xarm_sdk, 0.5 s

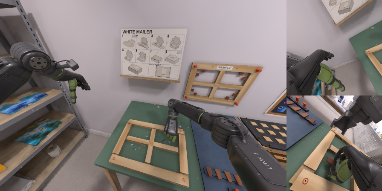R 490 -162 22, -3 -1 -100, -97 23 3, 9, tips 18 30 107, 18 63 108, 7 45 63, -10 42 56, -22 41 51. L 502 331 337, 1 0 -100, -100 0 -1, 96, tips 15 12 123, 21 -106 124, 4 -106 125, -13 -107 122, -28 -104 102. Base. Camera 113 6 589, 84 4 -54, 5 -100 0
right.set_servo_cartesian([490.0, -162.4, 21.8, 178.3, -0.9, -103.1])
right.set_gripper_position(79)
right.move_thumb(17.6, 29.8, 106.9)
right.move_index(18.2, 62.6, 108.2)
right.move_middle(6.5, 44.9, 63.0)
right.move_ring(-10.0, 42.1, 56.4)
right.move_little(-21.7, 41.4, 51.3)
left.set_servo_cartesian([502.4, 331.2, 336.9, -179.4, -0.1, -90.2])
left.set_gripper_position(850)
left.move_thumb(15.0, 12.0, 123.1)
left.move_index(21.1, -105.7, 124.2)
left.move_middle(4.0, -106.2, 125.3)
left.move_ring(-12.5, -106.9, 121.5)
left.move_little(-28.1, -104.4, 102.2)
base.move(0.0, 0.0, 0.0)

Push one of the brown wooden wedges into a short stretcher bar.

right.set_servo_cartesian([490.3, -166.5, 17.8, 178.3, -0.9, -103.1])
right.set_gripper_position(0)
right.move_thumb(17.7, 37.7, 102.8)
right.move_index(19.6, 53.7, 103.5)
right.move_middle(6.5, 44.9, 62.9)
right.move_ring(-10.5, 41.6, 56.9)
right.move_little(-21.0, 40.6, 51.9)
left.set_servo_cartesian([502.4, 331.2, 336.9, -179.4, 0.0, -90.2])
base.move(0.0, -0.2, 0.0)
